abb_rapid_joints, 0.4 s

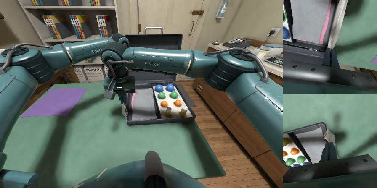R joints 100 -4 -88 83 -88 91 -102, 412 117 118, 13 2 -99, -16 99 0, 2. L joints 100 25 -94 71 -88 88 -125, 587 148 116, 13 2 -99, -17 99 0, 2. Torso joints 261. Base. Head 6 40. Camera 114 8 418, 76 7 -65, 10 -100 0
T_ROB_R: MoveAbsJ [99.6,-4.1,-88.0,83.1,-88.0,90.7,-102.0], vmax, fine, tool0;
T_ROB_R: g_MoveTo 2.1;
T_ROB_L: MoveAbsJ [100.0,25.1,-94.4,70.7,-87.8,88.3,-124.8], vmax, fine, tool0;
T_ROB_L: g_MoveTo 2.1;
Set_torso [260.5];
Set_base [0.0,0.0,0.0];
Set_head [5.6,40.2];

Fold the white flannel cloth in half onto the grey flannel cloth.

T_ROB_R: MoveAbsJ [98.0,-0.1,-89.4,87.5,-89.3,89.2,-101.7], vmax, fine, tool0;
T_ROB_R: g_MoveTo 1.0;
T_ROB_L: MoveAbsJ [98.2,21.8,-94.9,68.7,-88.8,86.6,-123.4], vmax, fine, tool0;
T_ROB_L: g_MoveTo 1.7;
Set_base [-0.1,0.1,0.0];
